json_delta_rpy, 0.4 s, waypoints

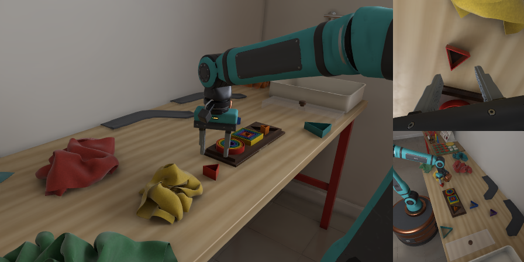R 364 -235 69, 0 -1 -100, 99 15 0, 54. Camera 161 527 462, 29 -87 -39, -94 -33 3

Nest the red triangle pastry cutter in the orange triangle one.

{"arm": {"position": {"x": 2.0, "y": 19.6, "z": -10.0}, "rotation": {"roll": 0.7, "pitch": 0.1, "yaw": -3.3}}}
